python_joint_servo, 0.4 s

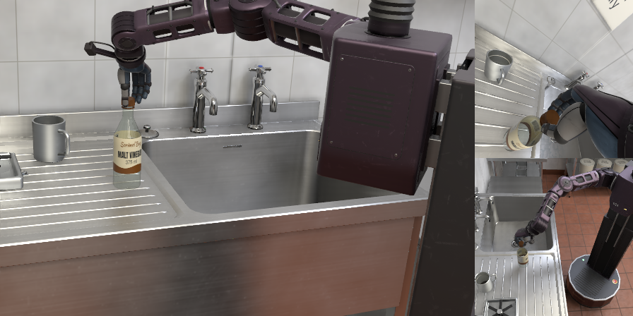R joints 98 24 -122 49 77 -77 100, 654 -289 1103, 1 0 -100, 33 -94 0, 21, tips 14 23 104, 19 56 105, 3 56 105, -10 50 102, -23 51 92. Torso joints 805. Camera -148 1096 1584, 33 -87 -35, -92 -38 8
arm.servo_j([1.710, 0.410, -2.135, 0.855, 1.348, -1.343, 1.752])
arm.gripper.move(0.021)
arm.move_thumb(0.014, 0.023, 0.104)
arm.move_index(0.019, 0.056, 0.105)
arm.move_middle(0.003, 0.056, 0.105)
arm.move_ring(-0.010, 0.050, 0.102)
arm.move_little(-0.023, 0.051, 0.092)
torso.move(0.805)

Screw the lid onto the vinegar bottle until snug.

arm.servo_j([1.696, 0.377, -2.124, 0.786, 1.366, -1.391, 1.766])
arm.gripper.move(0.006)
arm.move_thumb(0.018, 0.055, 0.090)
arm.move_index(0.017, 0.035, 0.098)
arm.move_middle(0.004, 0.046, 0.101)
arm.move_ring(-0.010, 0.049, 0.102)
arm.move_little(-0.023, 0.052, 0.092)
